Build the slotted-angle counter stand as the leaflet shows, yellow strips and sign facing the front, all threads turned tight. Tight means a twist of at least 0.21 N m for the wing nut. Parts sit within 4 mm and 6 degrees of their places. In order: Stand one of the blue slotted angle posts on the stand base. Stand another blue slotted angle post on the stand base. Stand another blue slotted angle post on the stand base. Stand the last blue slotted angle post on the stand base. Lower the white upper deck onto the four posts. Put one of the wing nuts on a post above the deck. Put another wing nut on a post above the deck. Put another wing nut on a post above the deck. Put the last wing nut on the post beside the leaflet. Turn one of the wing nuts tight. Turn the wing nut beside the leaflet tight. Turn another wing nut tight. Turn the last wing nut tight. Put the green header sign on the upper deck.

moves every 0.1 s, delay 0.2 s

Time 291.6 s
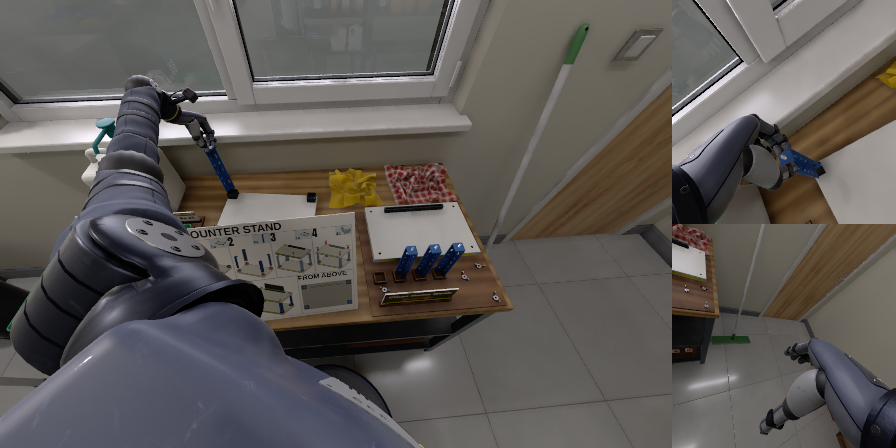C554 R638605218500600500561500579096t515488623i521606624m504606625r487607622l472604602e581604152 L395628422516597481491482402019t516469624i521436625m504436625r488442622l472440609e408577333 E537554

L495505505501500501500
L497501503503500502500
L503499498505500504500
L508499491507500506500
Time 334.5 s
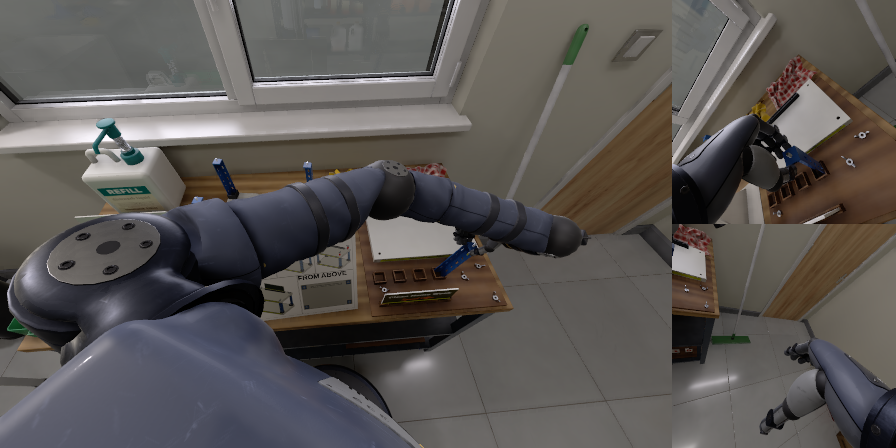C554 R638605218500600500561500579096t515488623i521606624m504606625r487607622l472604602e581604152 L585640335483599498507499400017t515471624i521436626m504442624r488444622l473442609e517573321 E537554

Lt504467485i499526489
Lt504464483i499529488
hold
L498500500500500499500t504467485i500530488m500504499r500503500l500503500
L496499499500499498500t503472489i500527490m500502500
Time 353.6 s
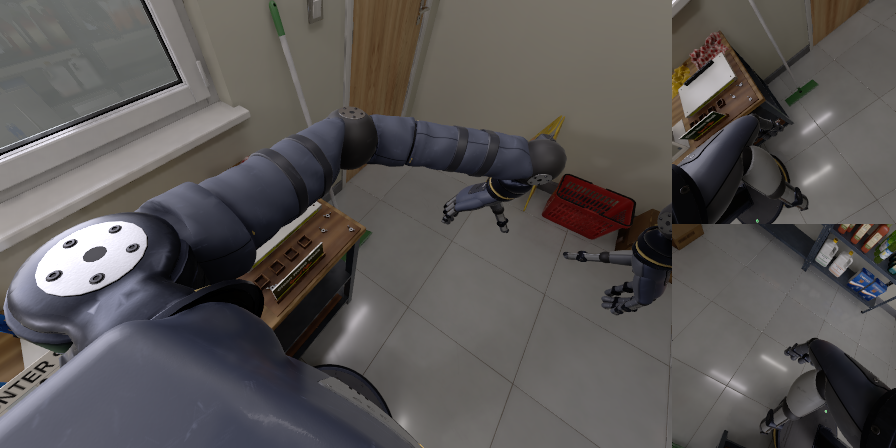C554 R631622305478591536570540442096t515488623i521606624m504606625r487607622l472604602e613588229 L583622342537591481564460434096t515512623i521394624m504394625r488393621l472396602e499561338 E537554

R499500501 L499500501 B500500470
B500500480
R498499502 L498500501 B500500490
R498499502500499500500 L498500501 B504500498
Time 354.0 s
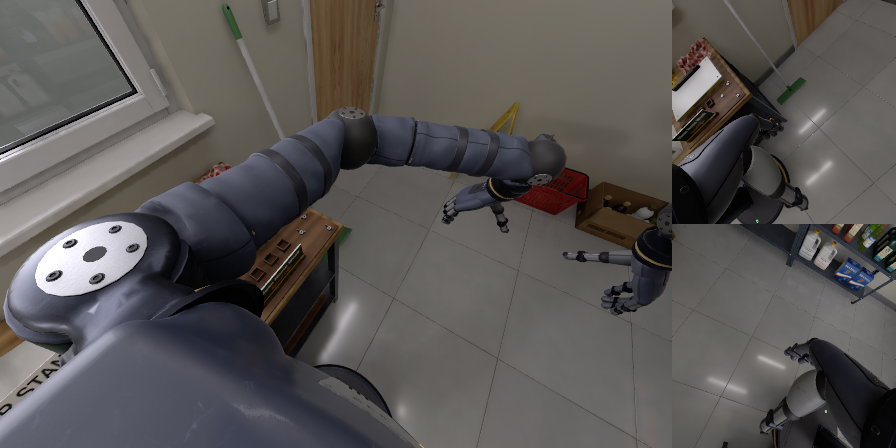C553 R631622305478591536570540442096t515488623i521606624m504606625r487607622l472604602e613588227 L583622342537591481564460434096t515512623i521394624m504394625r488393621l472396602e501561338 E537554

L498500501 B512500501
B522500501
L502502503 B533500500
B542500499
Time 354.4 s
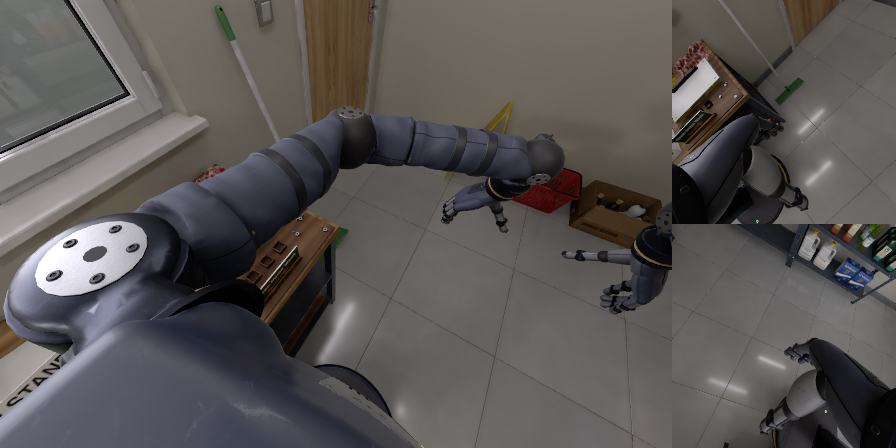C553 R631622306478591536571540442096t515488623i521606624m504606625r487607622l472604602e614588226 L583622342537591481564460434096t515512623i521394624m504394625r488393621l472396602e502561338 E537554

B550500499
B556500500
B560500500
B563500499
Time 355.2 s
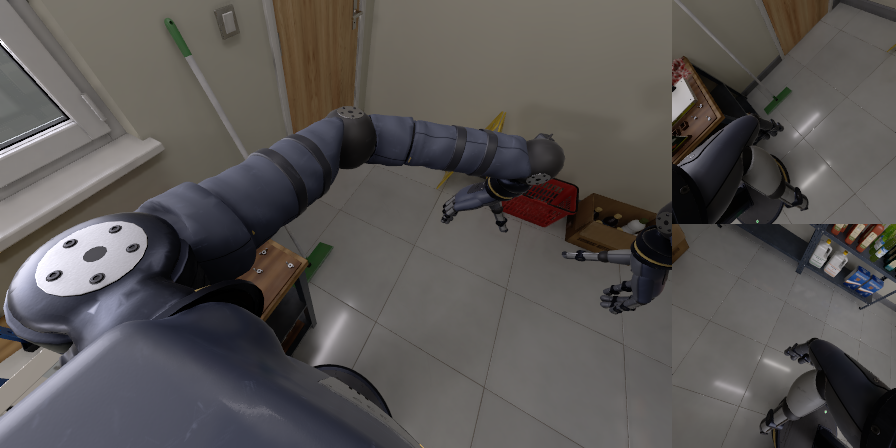C554 R631622306478591536571540442096t515488623i521606624m504606625r487607622l472604602e611588223 L583622342537591481564460434096t515512623i521394624m504394625r488393621l472396602e500561335 E537554

B546500500
B538500500
B529500500
B518500500
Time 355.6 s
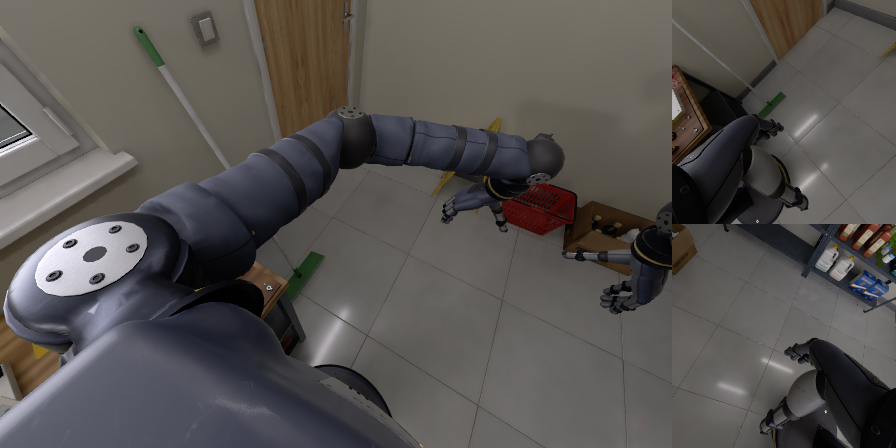C554 R631622306478591536571540442096t515488623i521606624m504606625r487607622l472604602e612588224 L583622342537591481564460434096t515512623i521394624m504394625r488393621l472396602e500561336 E537554

B508500500
B501500503
B499500508
B499500516
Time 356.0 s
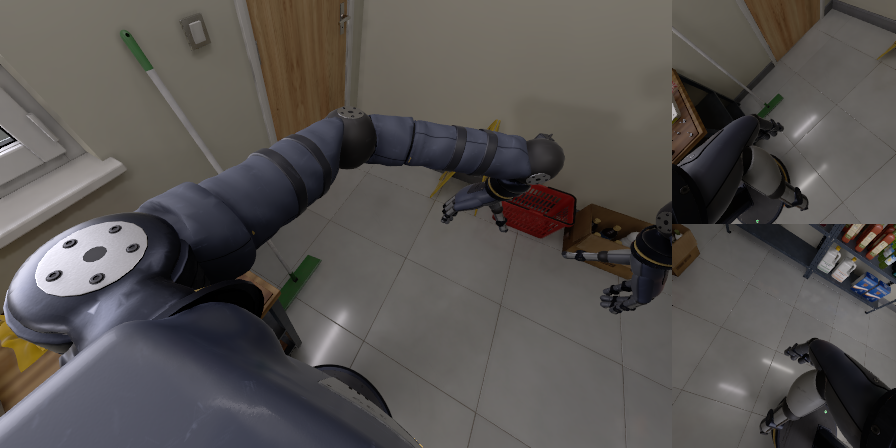C554 R631623306477591536571540442096t515488623i521606624m504606625r487607622l472604602e613588225 L583622342537591481564460434096t515512623i521394624m504394625r488393621l472396602e501561337 E537554

B500500523
R500501503 B500500529
L499501502 B500500534
B500500539
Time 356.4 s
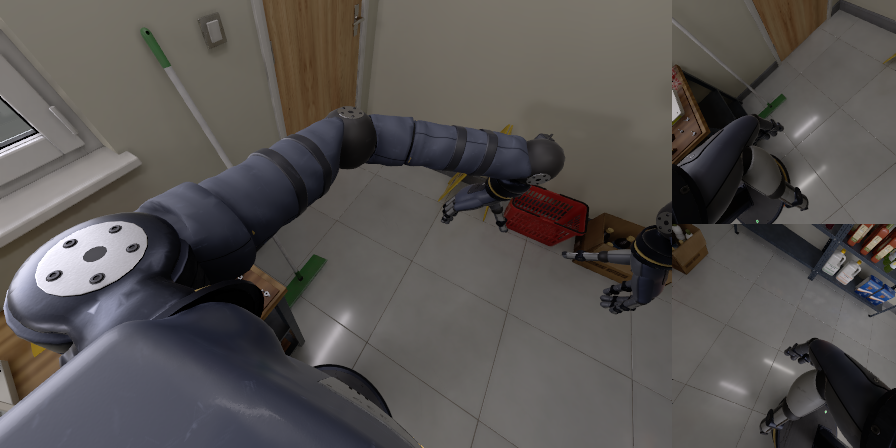C554 R631622306478591536571541442096t515488623i521606624m504606625r487607622l472604602e613588225 L583622342537591481564460434096t515512623i521394624m504394625r488393621l472396602e503561338 E537554

B500500545
L499499500 B500500550
R499500501 B500500556
L499500501499499500500 B500500560
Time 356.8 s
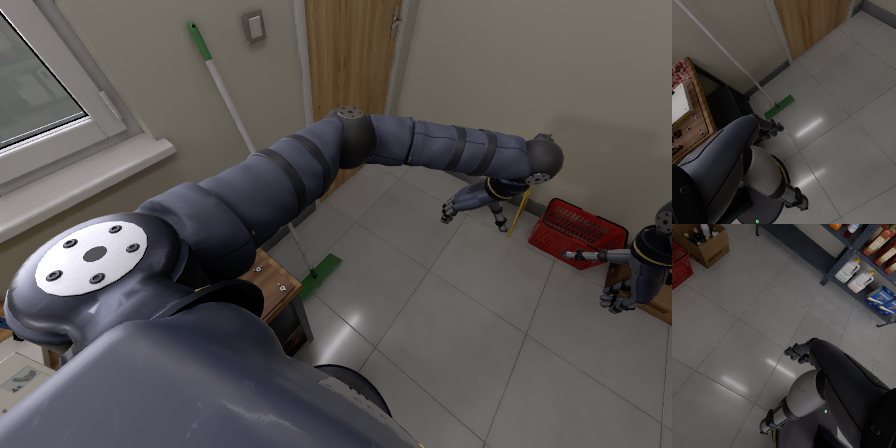C553 R631622306478591536571540442096t515488623i521606624m504606625r487607622l472604602e613588224 L583622342537591481564460434096t515512623i521394624m504394625r488393621l472396602e504561338 E537554

B500500565
B500500569
B500500573
B500500575
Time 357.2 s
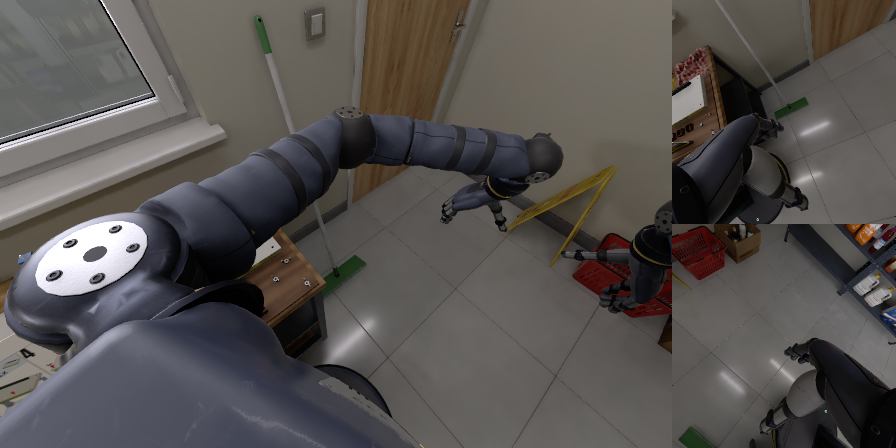C554 R630622306478591536571540442096t515488623i521606624m504606625r487607622l472604602e613588223 L582622342537591481564460435096t515512623i521394624m504394625r488393621l472396602e504561338 E537554

R500500501 B500500578
B500500581
B500500583
B500500585
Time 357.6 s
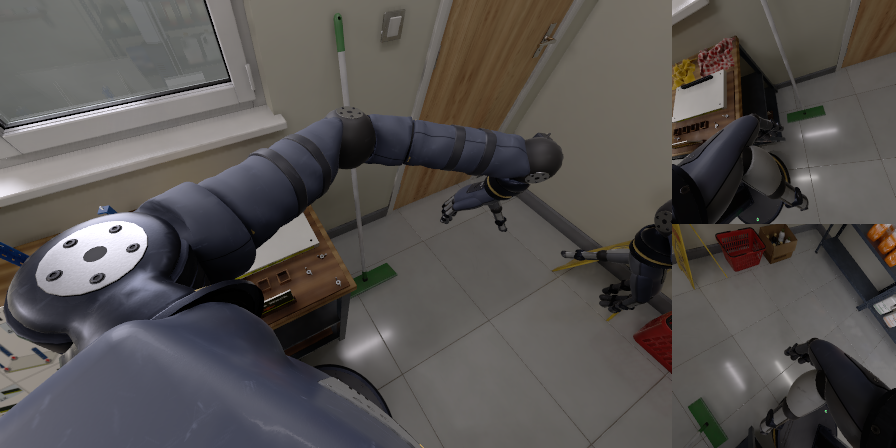C554 R631622306478591536571540442096t515488623i521606624m504606625r487607622l472604602e613588223 L582622342537591481564460435096t515512623i521394624m504394625r488393621l472396602e505561338 E537554

L499499500 B500500586
R499499500 B500500587
B500500587
B500500587
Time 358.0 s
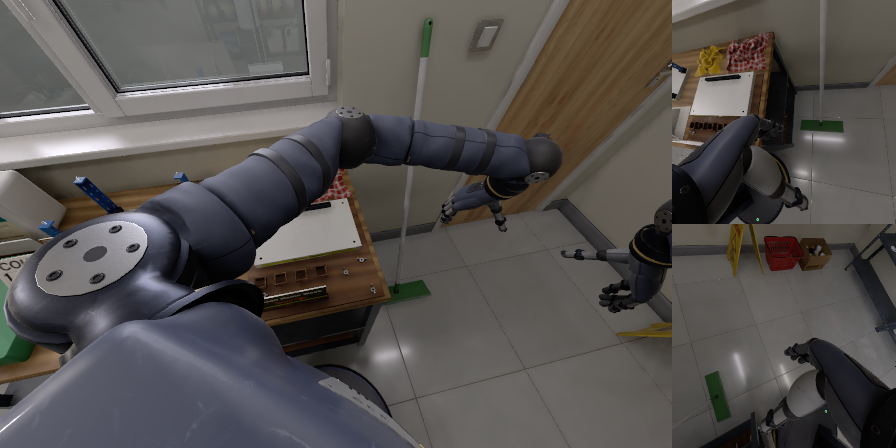C554 R631622306478591536571540442096t515488623i521606624m504606625r487607622l472604602e613588223 L582622342537591481564460435096t515512623i521394624m504394625r488393621l472396602e505561338 E537554

B500500585
B500500584
B500500583
B500500581
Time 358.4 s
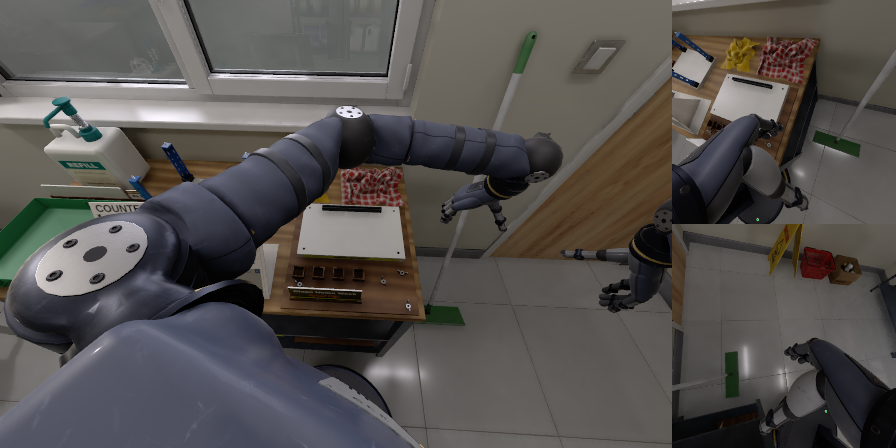C554 R630622306478591536571540442096t515488623i521606624m504606625r487607622l472604602e613588223 L582622342537591480564460435096t515512623i521394624m504394625r488393621l472396602e505561337 E537554

B500500578
B500500574
B500500571
R500500499 B500500567
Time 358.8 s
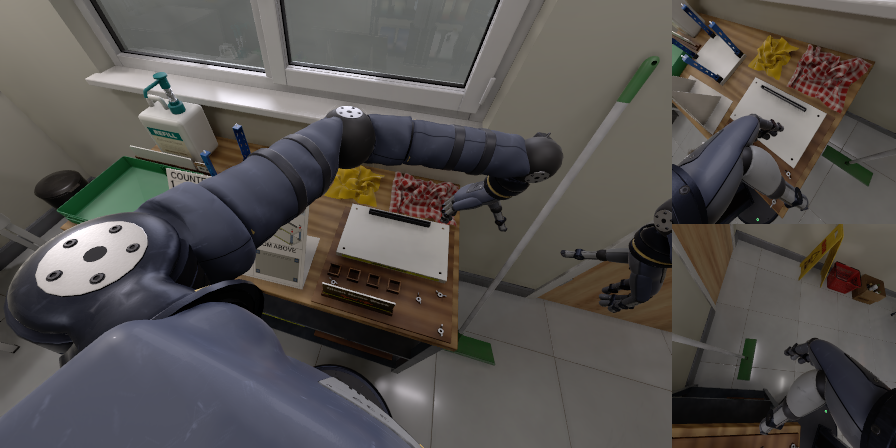C554 R630622306478591536571540442096t515488623i521606624m504606625r487607622l472604602e613588223 L582622342537591480564460435096t515512623i521394624m504394625r488393621l472396602e505561338 E537554

L500500499 B500500563
R500500499 B500500559
B500500554
B500500548
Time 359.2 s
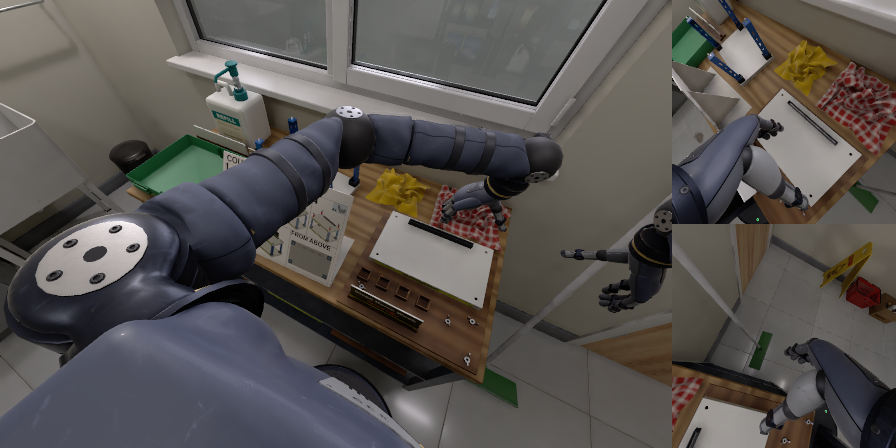C554 R630622306478591536571540442096t515488623i521606624m504606625r487607622l472604602e613588227 L582622342537591480564460435096t515512623i521394624m504394625r488393621l472396602e501561338 E537554

R500499499 B500500543
L501500499 B500500537
R501500498 B500500531
B500500525
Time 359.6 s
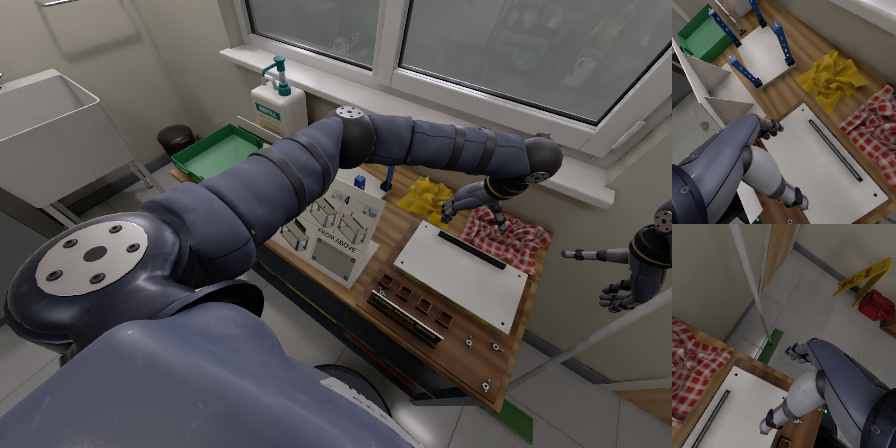C554 R630622306478591536571540442096t515488623i521606624m504606625r487607622l472604602e613588225 L582622342537591480564460435096t515512623i521394624m504394625r488393621l472396602e503561338 E537554

B500500520
B500500513
L501499499 B500500506
hold
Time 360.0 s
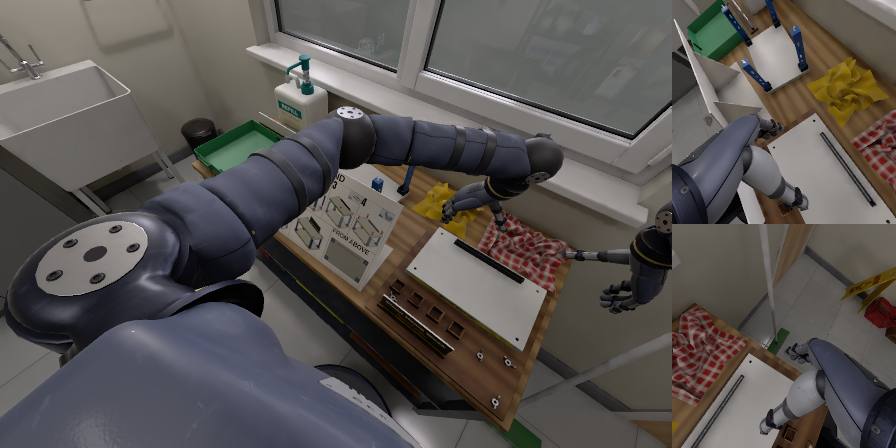C554 R631622306478591536571540442096t515488623i521606624m504606625r487607622l472604602e613588226 L583622342537591481564460435096t515512623i521394624m504394625r488393621l472396602e502561338 E537554

hold
hold
hold
hold
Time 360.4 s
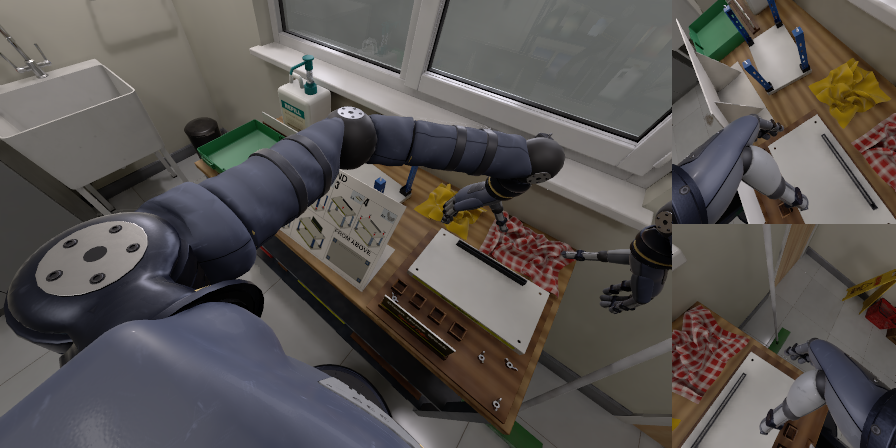C554 R631622306478591536571540442096t515488623i521606624m504606625r487607622l472604602e613588226 L583622342537591481564460435096t515512623i521394624m504394625r488393621l472396602e502561338 E537554

hold
hold
hold
hold
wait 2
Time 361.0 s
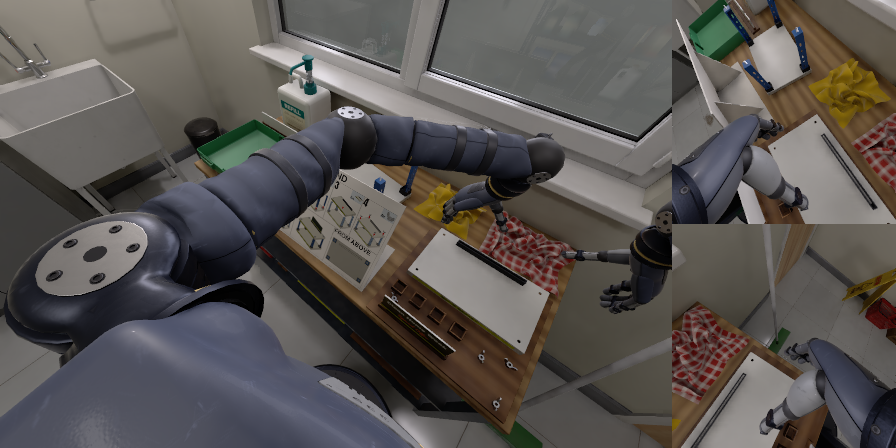C554 R631622306478591536571540442096t515488623i521606624m504606625r487607622l472604602e613588226 L583622342537591481564460435096t515512623i521394624m504394625r488393621l472396602e502561338 E537554

hold
R499506499 L499506501
R498513499 L498514503
R497525498 L495526505
R496536498 L494536508
R496546496 L492545510
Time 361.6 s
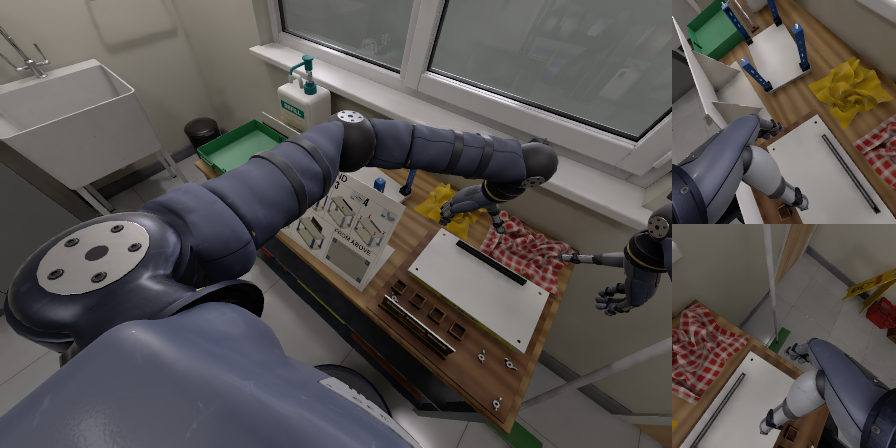C554 R630628306478591536571540442096t515488623i521606624m504606625r487607622l472604602e612591225 L582628343537591481564460435096t515512623i521394624m504394625r488393621l472396602e501565338 E537554

R495550496 L491550511e495523496
R495548496500501500500 L491548510500501499500e496521496
R495540497 L493541509e498518495
R496529497 L495530506
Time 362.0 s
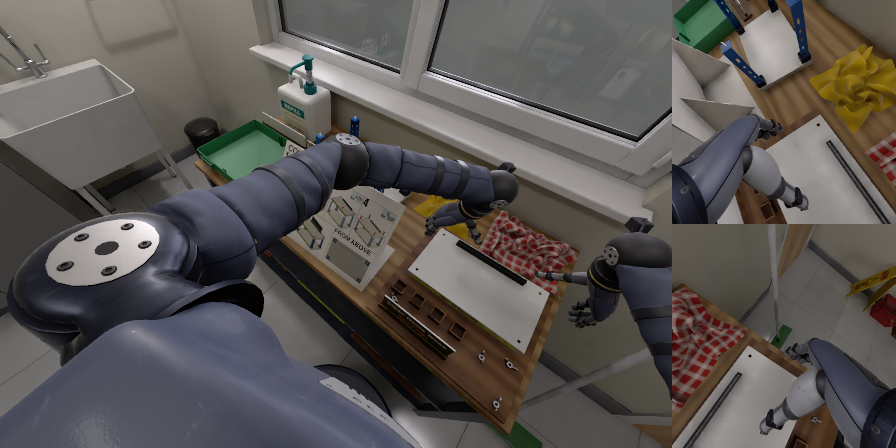C554 R628646304477591536571540442096t515488623i521606624m504606625r487607622l472604602e609597223 L579646347537591480564460435096t515512623i521394624m504394625r488393621l472396602e500572336 E537554

R498518498 L497518503501500500500
R500508499 L498507501
L499502500
hold
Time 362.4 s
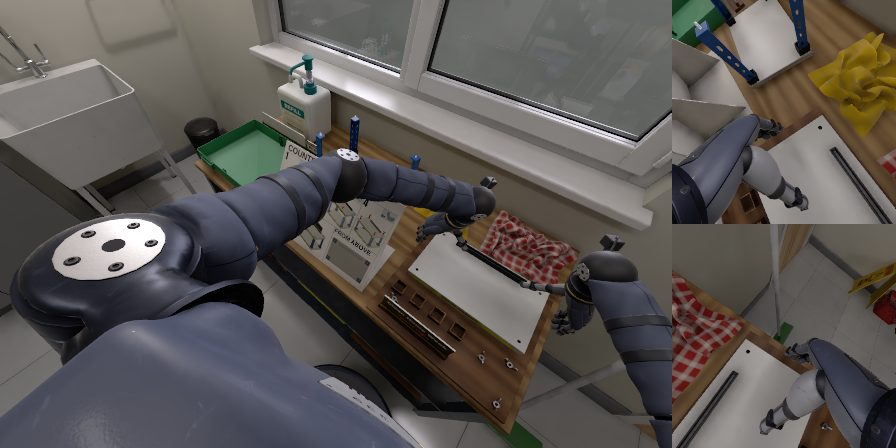C554 R627657303478591536570540442096t515488623i521606624m504606625r487607622l472604602e606601221 L577657349537591480563459434096t515512623i521394624m504394625r488393621l472396602e499578334 E537554

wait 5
L500500500
hold
R500503500 L500503500
R499509500 L500509499
R499517500 L501517499
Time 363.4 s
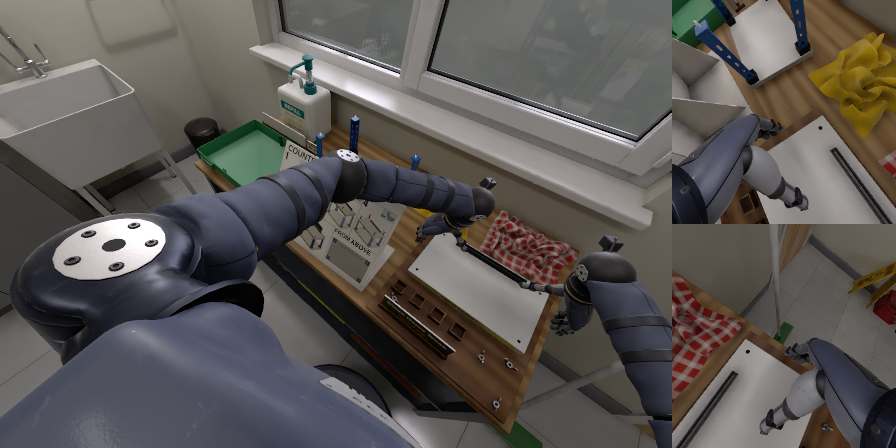C554 R627657303478591536570540442096t515488623i521606624m504606625r487607622l472604602e606601222 L577657349538591481563460434096t515512623i521394624m504394625r488393621l472396602e499579334 E537554

R499524500e496504503 L501525499
R498527501 L501528499
R498525502500500499500 L502524498
R496519503 L503518497
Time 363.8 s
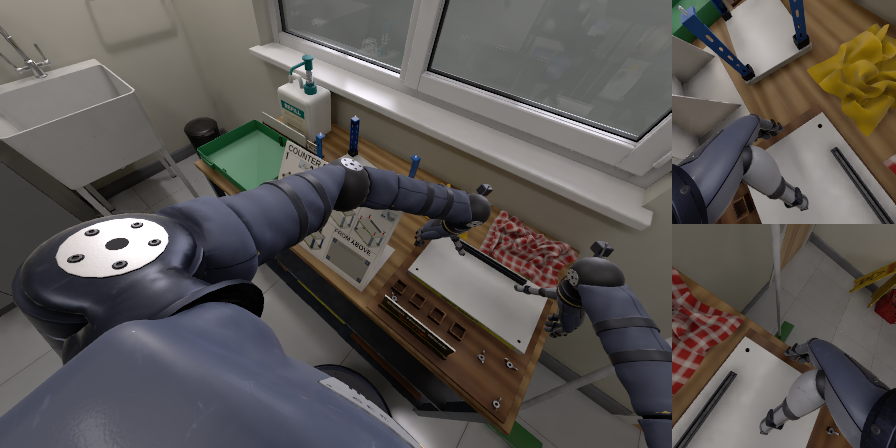C554 R627664303478591536570540442096t515488623i521606624m504606625r487607622l472604602e604603222 L578664349538591480563459434096t515512623i521394624m504394625r488393621l472396602e501582331 E537554

R494511505 L505511494
R492505506 L507505493
R492501507 L509501492
R491500508 L509501492
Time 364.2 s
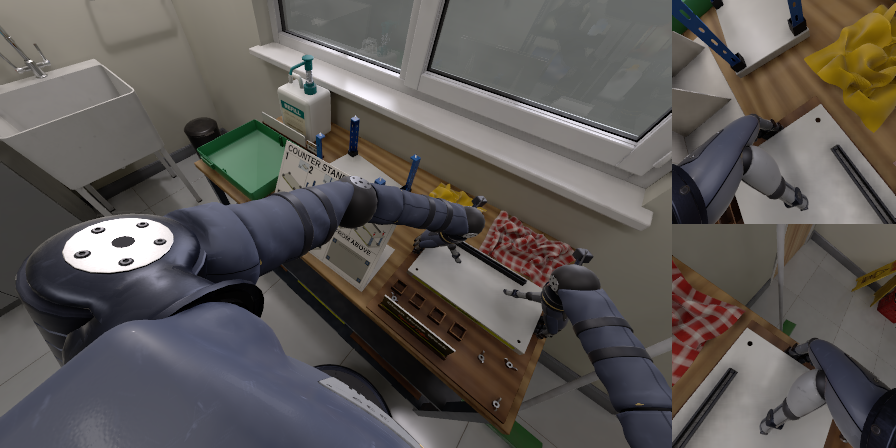C554 R625673305478591536571540441096t515488623i521606624m504606625r487607622l472604602e601605225 L579673347538591480563460434096t515512623i521394624m504394625r488393621l472396602e506587325 E537554

R491500508i500496502 L509500492
R491500508i500493503 L508500492i500507503
Ri499491504m500497501r500497501 Li500509503m501503501r500503501
Ri499489504m500496501 L507500492i500511504r500504502l500498499
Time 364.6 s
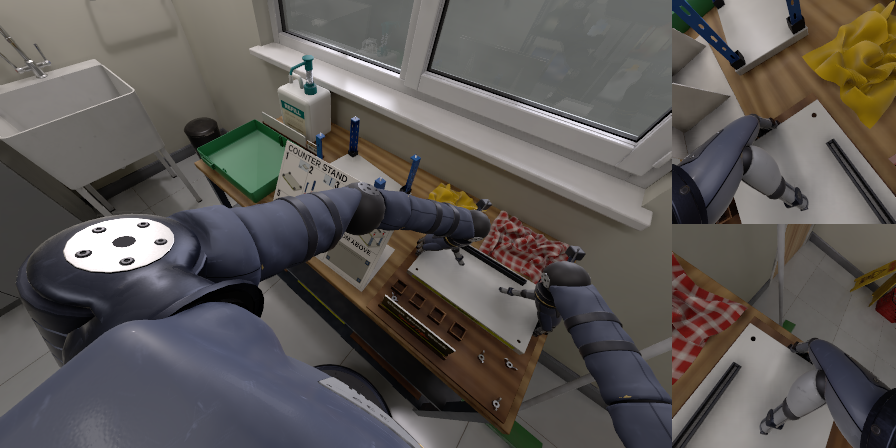C554 R624673306480591535571539441096t515488623i521612622m504609625r487609621l472605602e600606227 L581673347537591482565461434096t515512623i521388622m503391624r488391620l472396602e508587323 E537554

Ri499488505r500496501 Li500512505m501505502
Ri500486505m500495501r500496501 Li500513505r500506502
Ri500485505m500495501r500496501 Li500516506m501506502r500507502l500502501
R492498507i500485505m500494501r500495502 L507498492498501498500i500517505m501506501
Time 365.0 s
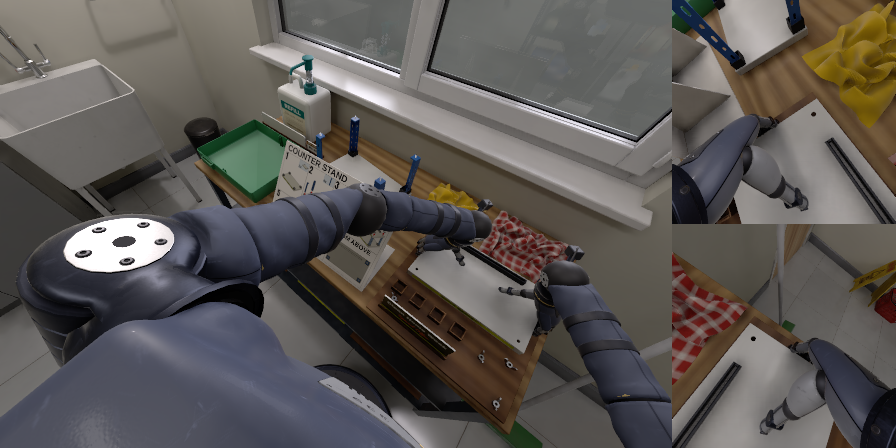C554 R624673306480592535571538440096t515488623i521612622m504609625r487609621l472605602e600606227 L581673346536591482565461434096t515512623i521387621m504390624r488389620l472394601e508587322 E537554

R492494507i500484505 L507495491i500517505m501506501r500506502
R492486507i499483506m500494501r501494502 L508487491i500517505
R492477508i499482506m500493501l500499501 L507477492i499517505
R491468509i499481506 L507467493i499518505r500506502
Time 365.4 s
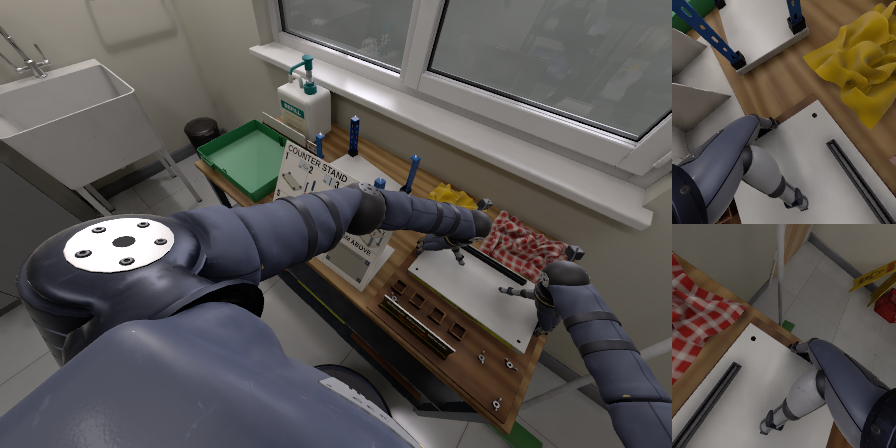C554 R623672306480592534571538440096t515488623i521611622m504608625r487609621l472605602e600605226 L580672346536591482565461435096t515512623i521390622m504392625r488392621l472396602e506586324 E537554

R490461511i500481506r500495501e508489505 L507461494i499519506m500507501r499507502
R490455513l500501500e509486508 L506456496i500520506
R489452515i500480506m501495501 L506452498i500521506
R488450517 L505450499i500521506r500506502
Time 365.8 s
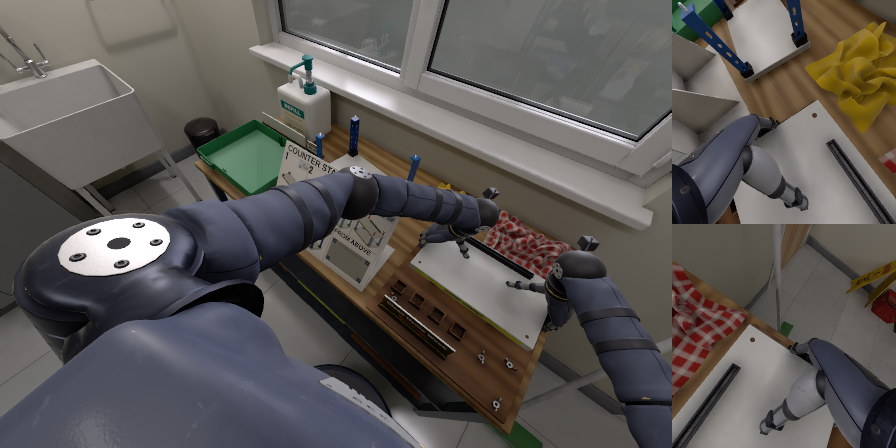C554 R624661307480592535570538440096t515488623i521609623m504606625r488607622l472604603e603603226 L580661348536591482565461435096t515512623i521390622m504392625r488392621l472396602e504582329 E537554

R487449518i499479506 L505449499i499521505
R486449518 L505448499
R487449518i499479505 L506448499m501505501
R487449518m500496500r501497501e505478521 L506449499r500506501
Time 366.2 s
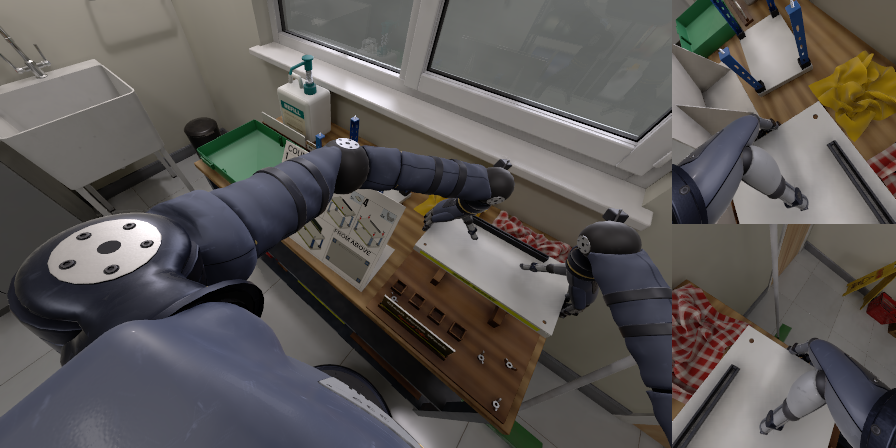C554 R623639311480592535570538440096t515488623i521608624m504605626r487606622l472603603e607595231 L579639352536591482565461435096t515512623i521391623m504394625r487393622l472396602e499570337 E537554

R487449518e509469520 L505449500
R487449517i499478506m500496500r501497501l499502499e512460518 L505449500i500520505
R487449517i499477506e512455516 L505448500r501506501
R487452515i499476506e509457515 L505451498i500519505
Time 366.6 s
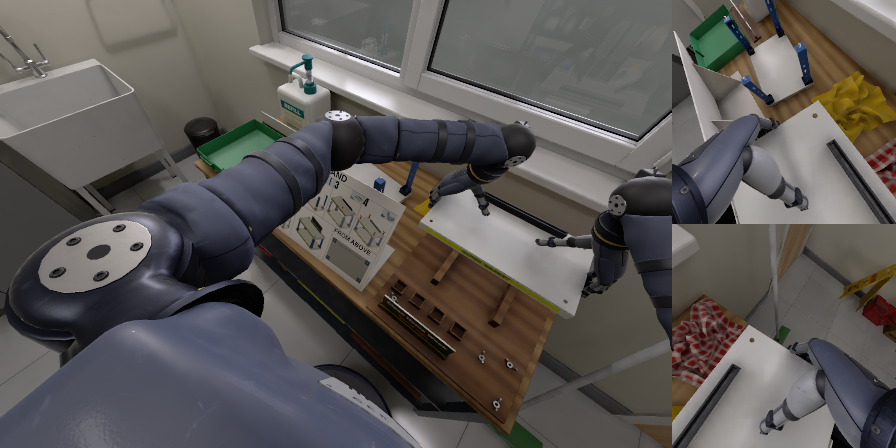C554 R621621315480592535570538440096t515488623i521608623m504606625r488607622l472604603e609587236 L578621356536591482565461435096t515512623i521391623m504393625r487393622l472396602e497563340 E537554

R488456514r500496501e506459514 L505457498i499519505
R488465513i498475506r500497501e503465512 L506466496i499518505m500507501r500507502
R489476511l500499500e500477509 L507475494i499519505
R490486509e498489507 L508485492r500508502
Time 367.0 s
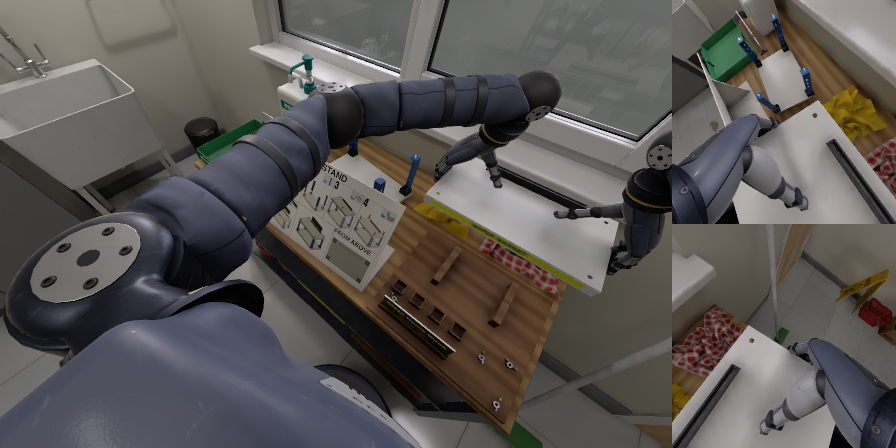C554 R620602319480592535570538440096t515488623i522608623m504606625r488606622l471605602e614569240 L577602360536591482565461435096t515512623i522390622m504393625r488392621l472396602e496553342 E537554

R490493507e498495505 L508492490l500498499
Rm501497501r500498500 Lm500508500
Ri499475506 Ll500501501
Lm501509501r501509503
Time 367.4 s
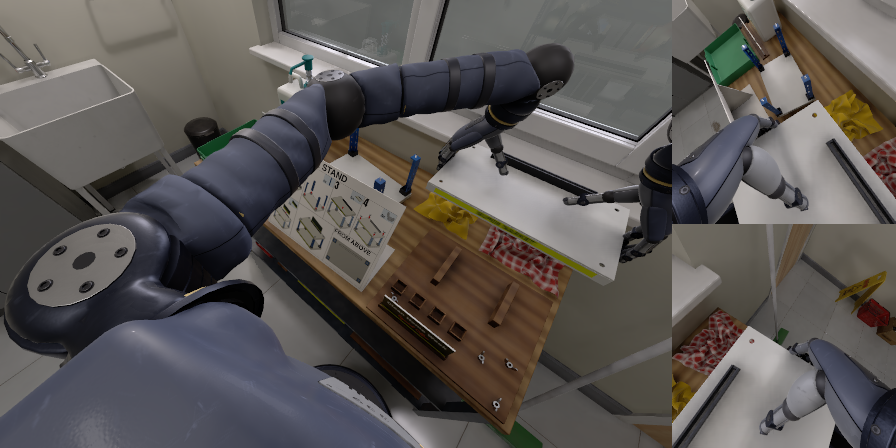C554 R620596320480591535570538440096t515488623i521608623m504605625r488606622l472604602e615563242 L576596361536591482565461435096t515512623i521390622m504392625r487392621l472394601e496550342 E537554

Rr500499500
Rm500498500
Lr500510503
Rr500499501 Ll501501501
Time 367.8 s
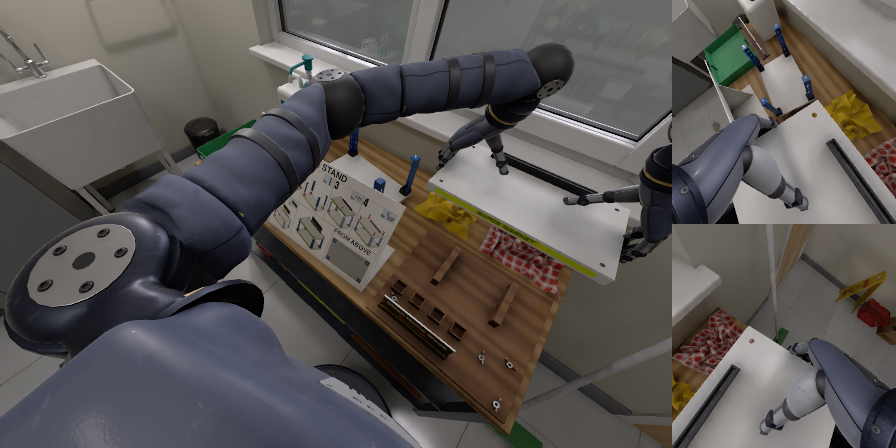C554 R620596320480591535570538440096t515488623i521607624m504606626r487606622l472604602e615563242 L576596361536591482565461435096t515512623i521390622m504393625r488392621l471395602e496550342 E537554

Lm500509501
Lm500509502
Lm500509502
Lr501510502 B500500501
B500500503
Rr501499500 Lm501510501 B500500505
Rm500498500 B500500508
B500500510
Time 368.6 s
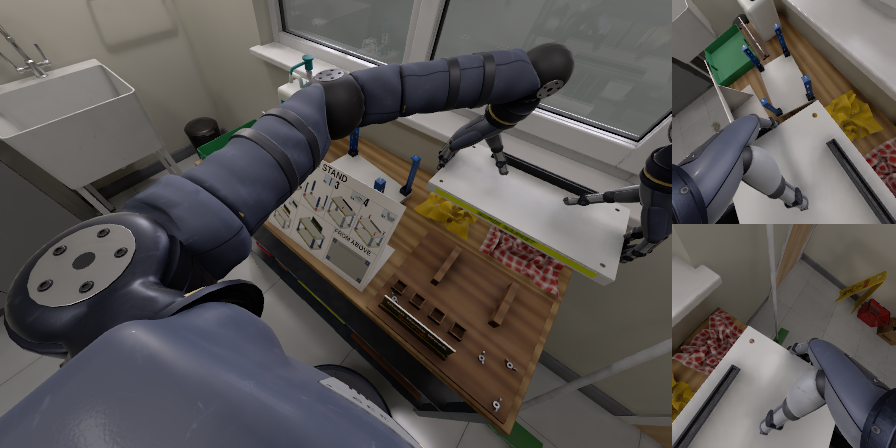C554 R620596320480591535570538440096t515488623i521608624m504606625r487607622l472604602e615563242 L576596361536591482565461435096t515512623i521390622m504393625r488393622l472395602e496550342 E537554

Lm500509501l499501501 B500500512
L508497490 B500500513
Rm501499501 B500500514
Ri500475506 B500500515
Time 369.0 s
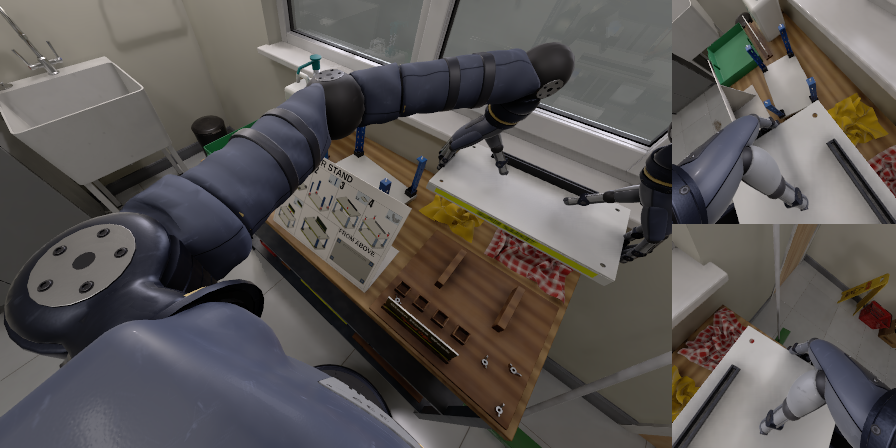C554 R620596320480591535570538440096t515488623i521608624m504606625r488607622l472604602e615563242 L576596361536591482565461435096t515512623i521390622m504394625r488393621l472396602e496550342 E537554

B500500516
Ri499474506m500498500r499500500 B500500517
B500500518
B500500518
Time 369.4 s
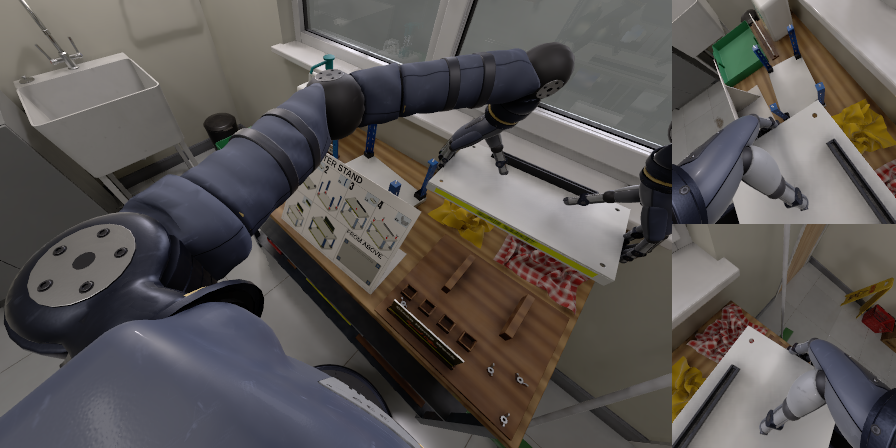C554 R620596320480591535570538440096t515488623i522608623m505606626r488607622l472604602e615563242 L576596361536591482565461435096t515512623i521390622m504394625r488393621l472396602e495550342 E537554

Ll500501500 B500500517
Rm500499500 B500500516
B500500516
Lr500510502l500499499 B500500515
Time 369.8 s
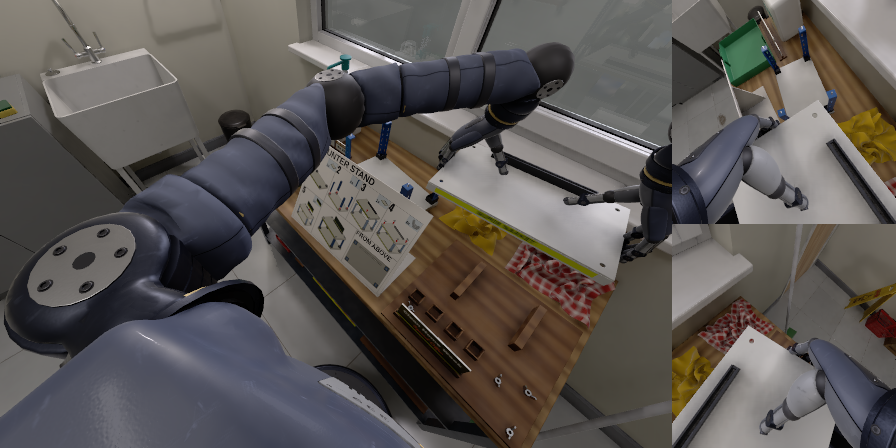C554 R620596320480591535570538440096t515488623i521607624m504606626r487607622l472604602e615563241 L576596361536591482565461435096t515512623i521390622m504394625r488393621l472396602e496550342 E537554

Ll500498499 B500500513
Ll501500500 B500500511
Ll500500501 B500500510
Ri499473506 B500500508
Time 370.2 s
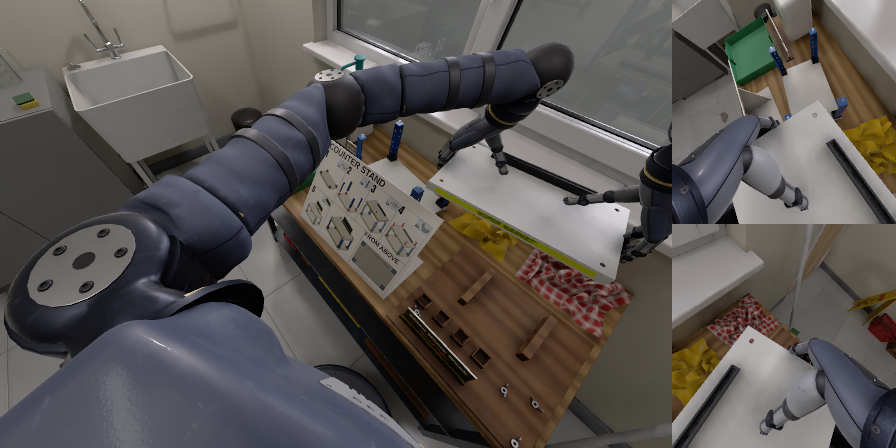C554 R620596320480591535570538440096t515488623i521607624m504606625r487607622l472604602e615563242 L576596361536591482565461435096t515512623i521390622m504394625r487393621l472395601e496550342 E537554

B500500506
Lr501510503l500501501
Rm499499499 B500500502
Ll500501500
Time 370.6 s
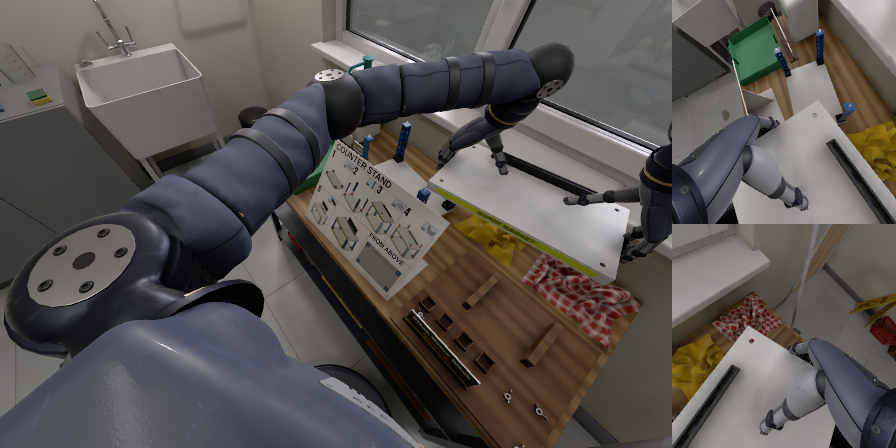C554 R620596320480591535570538440096t515488623i521608624m504606625r487607622l472604602e615563242 L576596361536591482565461435096t515512623i521390622m504394625r487393621l472395602e496550342 E537554

Lm501509501 B500500503
Ri498473506m500499500 B500500505
B500500508
Ri498472506r501500500 B500500510
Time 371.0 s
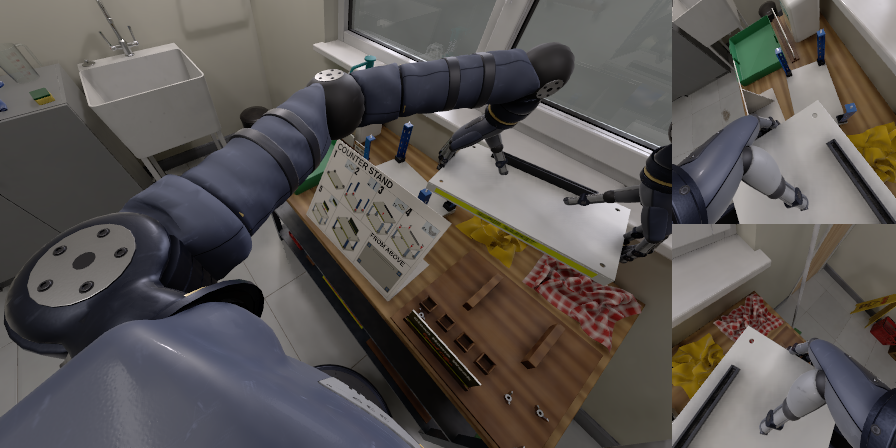C554 R620596320480591535570539439096t515488623i521608624m503606624r487607622l472604602e615563242 L576596361536591482565461435096t515512623i521391623m504394625r487393622l472396602e496550342 E537554

Ri499472506m501499501 B500500512
B500500514
Ll500499500 B500500515
Rm500498501 Lr501509502 B500500516
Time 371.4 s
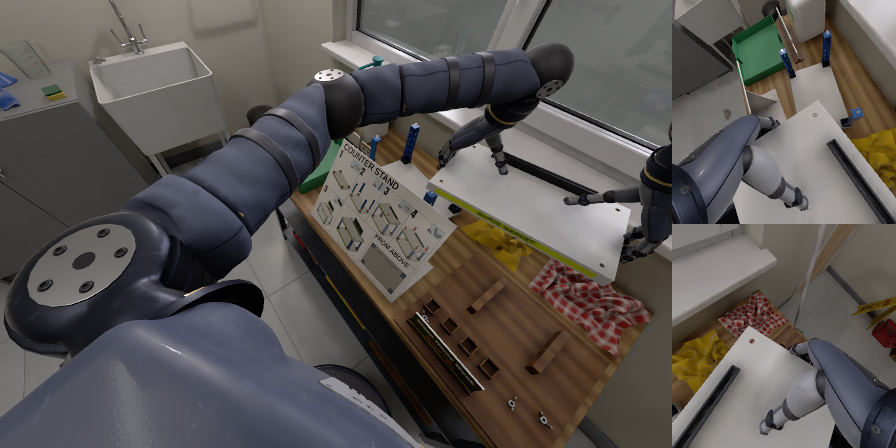C554 R620596320480591535570539440096t515488623i521608624m504607625r488607622l472604602e615563242 L576596361536591482565461435096t515512623i521391623m504394625r487393622l472396602e495550342 E537554

B500500516
B500500517
Ri499472506 B500500517
Lm500508502 B500500518
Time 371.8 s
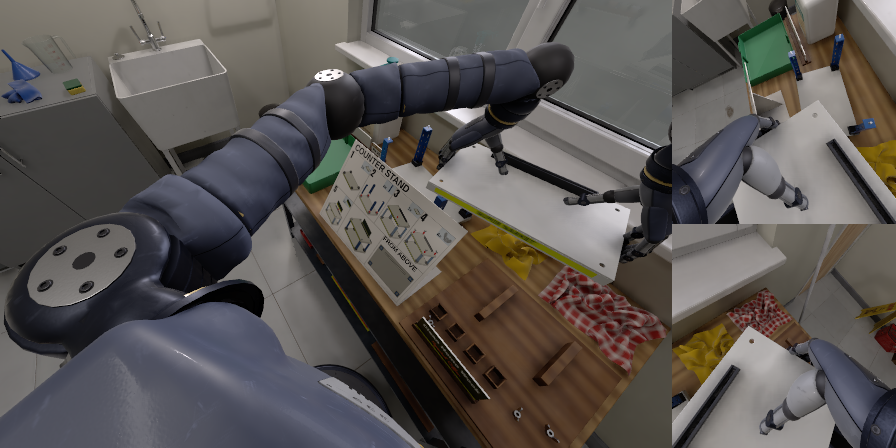C554 R620596320480591535570539440096t515488623i521607624m504606626r488607622l472604602e615563242 L576596361536591482565461435096t515512623i521391623m504394625r488393622l472395602e495550342 E537554

Rm500499500 B500500517
Ri499471506 B500500516
B500500515
B500500514
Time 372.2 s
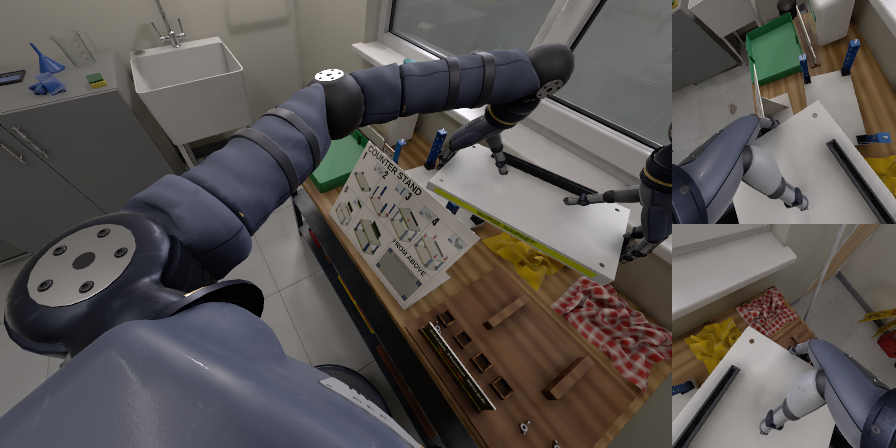C554 R620596320480591535570538440096t515488623i521607624m504606626r488607622l472604602e615563242 L576596361536591482565461435096t515512623i521391622m504393626r488393622l472395602e496550342 E537554

Lm501509501 B500500513
Rr499500500 Lr500510502 B500500511
Rm500499499 B500500509
B500500506
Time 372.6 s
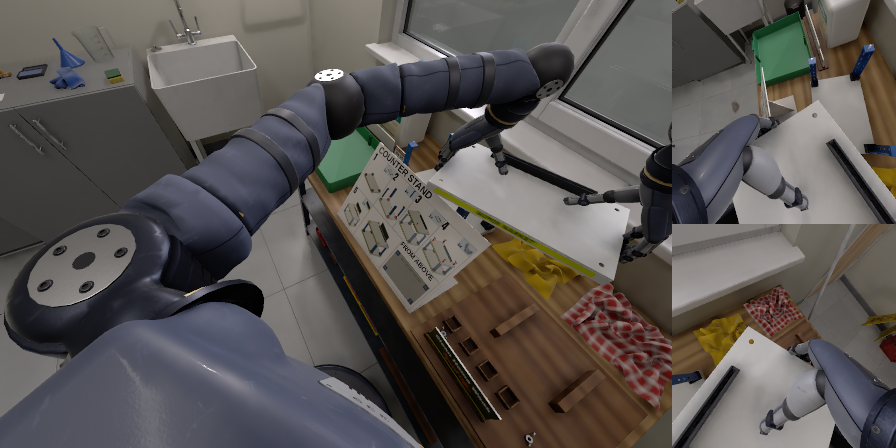C554 R620596320480591535570538439096t515488623i521606624m504606626r488607622l472604602e615563242 L576596361536591482565461435096t515512623i521390622m504393626r488393621l472395602e496550342 E537554

Ri499471505 B500500504
Lm500509500r501510502l500502501 B500500502
Rm501500500 B500500502
Rm500501501 Lr501511503 B500500502
